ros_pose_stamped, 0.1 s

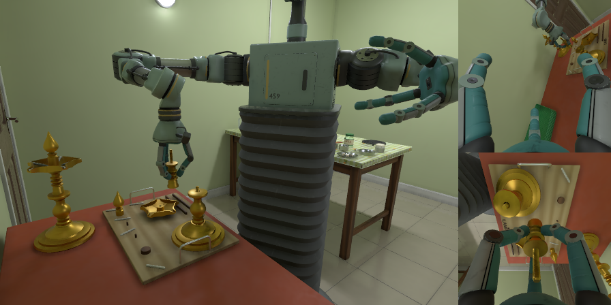R 402 -247 215, 0 0 -100, 52 -85 0, 22, tips 0 -18 145, 17 10 146, -17 10 146. L 411 224 452, 25 -96 -10, -88 -18 -43, 142, tips 0 82 147, 71 -41 147, -71 -41 147. Base. Camera 974 185 459, -88 -40 -25, -41 91 1
right_pose: {position: {x: 0.4018, y: -0.2469, z: 0.2153}, orientation: {x: -0.963, y: -0.270, z: -0.002, w: 0.001}}
right_gripper: {position: 0.0221}
right_thumb: {thumb_x: 0.0000, thumb_y: -0.0181, thumb_z: 0.1454}
right_index: {index_x: 0.0168, index_y: 0.0103, index_z: 0.1458}
right_middle: {middle_x: -0.0167, middle_y: 0.0098, middle_z: 0.1456}
left_pose: {position: {x: 0.4110, y: 0.2244, z: 0.4523}, orientation: {x: 0.471, y: -0.574, z: 0.607, w: 0.281}}
left_gripper: {position: 0.1421}
left_thumb: {thumb_x: 0.0000, thumb_y: 0.0820, thumb_z: 0.1466}
left_index: {index_x: 0.0711, index_y: -0.0410, index_z: 0.1465}
left_middle: {middle_x: -0.0711, middle_y: -0.0410, middle_z: 0.1465}
base: {forward: 0.0000, left: 0.0000, turn_left: 0.000}

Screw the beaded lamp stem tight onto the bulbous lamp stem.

right_pose: {position: {x: 0.3837, y: -0.2146, z: 0.2362}, orientation: {x: -0.934, y: -0.357, z: 0.000, w: 0.005}}
right_gripper: {position: 0.0075}
right_thumb: {thumb_x: 0.0000, thumb_y: 0.0088, thumb_z: 0.1285}
right_index: {index_x: -0.0171, index_y: -0.0106, index_z: 0.1179}
right_middle: {middle_x: 0.0172, middle_y: -0.0096, middle_z: 0.1182}
left_pose: {position: {x: 0.4108, y: 0.2245, z: 0.4524}, orientation: {x: 0.471, y: -0.575, z: 0.607, w: 0.281}}
base: {forward: 0.0001, left: 0.0001, turn_left: 0.000}
